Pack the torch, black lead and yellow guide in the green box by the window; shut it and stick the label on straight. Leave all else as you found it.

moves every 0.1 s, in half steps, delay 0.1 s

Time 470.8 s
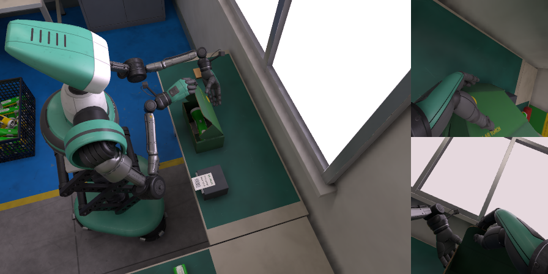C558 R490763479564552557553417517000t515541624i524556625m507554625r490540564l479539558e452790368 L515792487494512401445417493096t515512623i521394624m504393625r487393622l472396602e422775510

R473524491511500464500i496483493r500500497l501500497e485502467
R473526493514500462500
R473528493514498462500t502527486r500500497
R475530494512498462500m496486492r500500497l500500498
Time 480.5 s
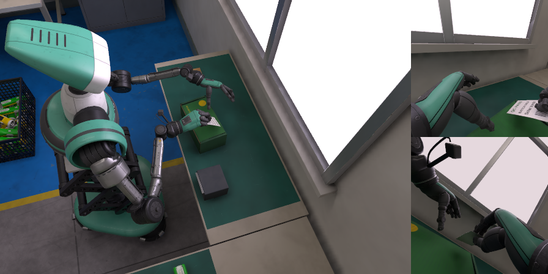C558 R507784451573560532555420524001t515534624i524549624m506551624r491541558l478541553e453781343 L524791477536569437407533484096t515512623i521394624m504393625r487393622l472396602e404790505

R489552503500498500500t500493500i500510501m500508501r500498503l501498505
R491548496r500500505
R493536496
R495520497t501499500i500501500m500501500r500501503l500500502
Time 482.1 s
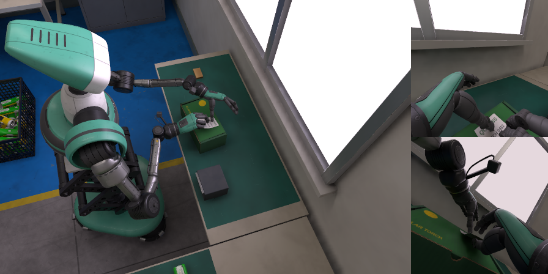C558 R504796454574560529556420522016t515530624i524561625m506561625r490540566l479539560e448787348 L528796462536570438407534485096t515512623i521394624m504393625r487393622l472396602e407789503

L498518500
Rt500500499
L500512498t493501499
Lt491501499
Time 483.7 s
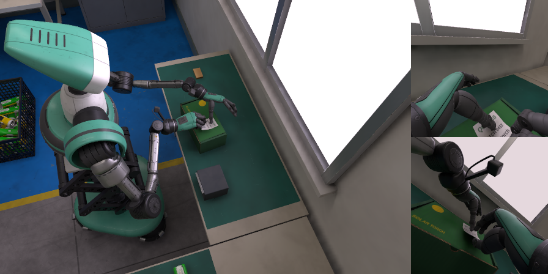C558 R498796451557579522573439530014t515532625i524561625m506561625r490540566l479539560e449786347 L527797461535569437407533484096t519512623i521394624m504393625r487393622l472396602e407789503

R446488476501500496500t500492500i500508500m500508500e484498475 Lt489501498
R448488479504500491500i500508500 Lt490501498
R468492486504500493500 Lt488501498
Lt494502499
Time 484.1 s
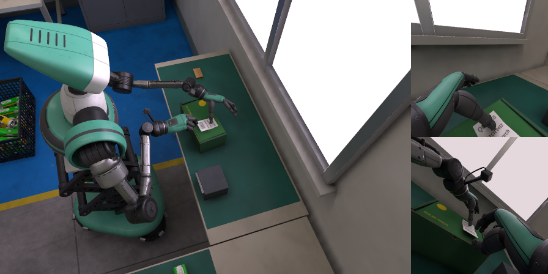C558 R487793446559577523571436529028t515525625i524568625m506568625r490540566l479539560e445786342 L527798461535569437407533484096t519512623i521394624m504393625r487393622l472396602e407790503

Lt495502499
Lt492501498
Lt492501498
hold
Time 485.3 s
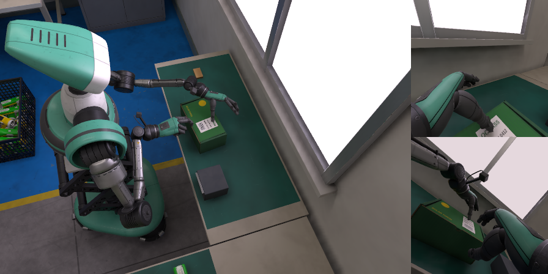C558 R480795443560577523571436529069t515505625i524589625m506589626r490540566l479539560e442786339 L530797463536570438407534485096t514514622i521394624m504393625r487393622l472396602e408788503

R481506493 L500508498t498498501
R487506493500500500500 L498498493t497497501
R491504494 L483490485
L461490474
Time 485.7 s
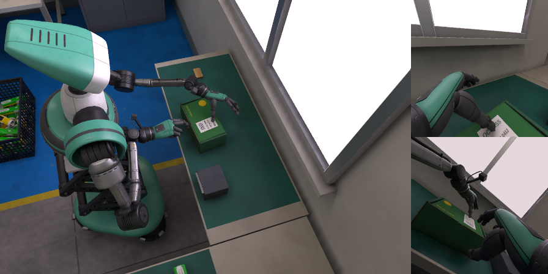C558 R476797441560577523571436529070t515505625i524589625m506589625r490540566l479539560e439785337 L529797462535570438407533485096t515512623i521394624m504393625r487393622l472396602e408789503

L457498475t501500500
L471516484t501501500
L489522493
L499516498
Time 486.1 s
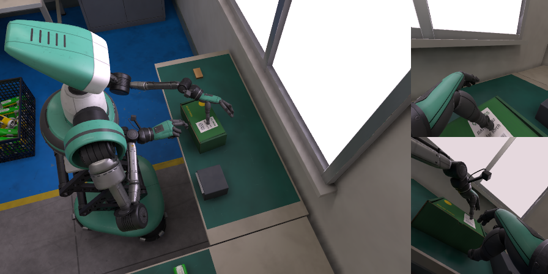C558 R475797441560577523571436529070t515505625i524589625m506589625r490540566l479539560e439785337 L522797458536570438407534485096t517511624i521394624m504393625r487393622l472396602e402792502

R502500500 L499506498500500500500
L497494495t496502499
L484486488t495503499
L465486477
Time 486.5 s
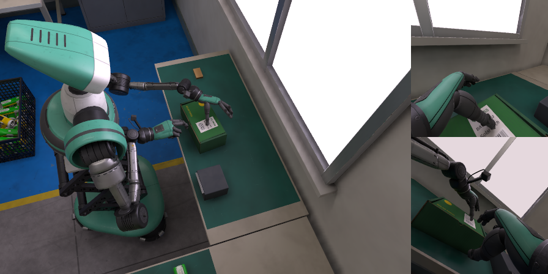C558 R476797441560577523571436529070t515505625i524589625m506589625r490540566l479539560e439785337 L522797458535570438407534485096t517511624i521394624m504393625r487393622l472396602e402792502

L459500475t499500500
L473516483t501500500
L489522493
L498514500
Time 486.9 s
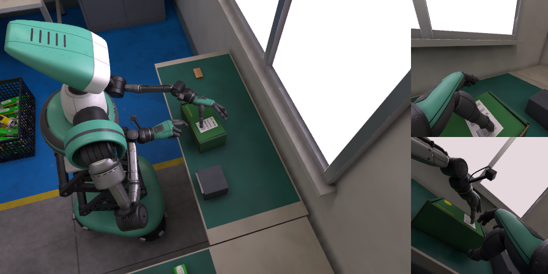C558 R475797441560577523571436529070t515505625i524589625m506589625r490540566l479539560e439785337 L516797454536570438407534484096t514513623i521394624m504393625r487393622l472396602e396794500

L498502501
L495480505t496501500
L483456518t495502499
L464440536t498500500
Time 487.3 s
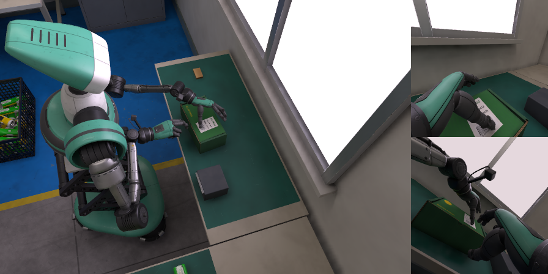C558 R476797441560577523571436529070t515505625i524589625m506589625r490540566l479539560e439785337 L514795455536570438407534485096t515513623i521394624m504393625r487393622l472396602e395794502

L451440546t500499500
L447446547
L455456538t501500500
L468470527
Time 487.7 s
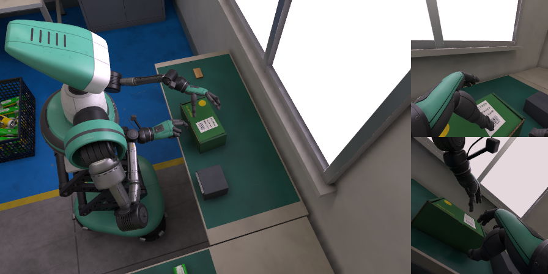C558 R476797441560577523571436529070t515505625i524589625m506589625r490540566l479539560e439785337 L504783464536570438407535484096t515511623i521394624m504393625r487393622l472396602e388792509

L482482516
hold
hold
hold
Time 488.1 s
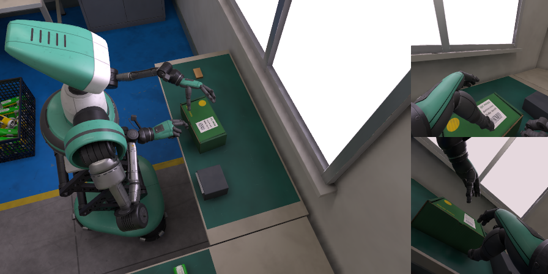C558 R476797441560577523571436529070t515505625i524589625m506589625r490540566l479539560e439785337 L501780467536570438407534485096t515512623i521394624m504393625r487393622l472396602e387792511

hold
hold
hold
hold
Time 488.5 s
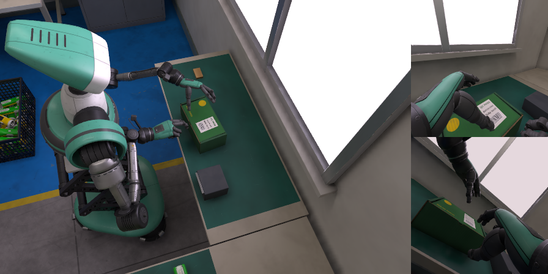C558 R476797441560577523571436529070t515505625i524589625m506589625r490540566l479539560e439785337 L501780467536570438407534485096t515512623i521394624m504393625r487393622l472396602e387792511

hold
hold
hold
hold
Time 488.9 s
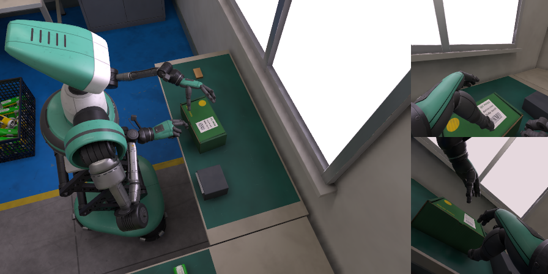C558 R476797441560577523571436529070t515505625i524589625m506589625r490540566l479539560e439785337 L501780467536570438407534485096t515512623i521394624m504393625r487393622l472396602e387792511

done
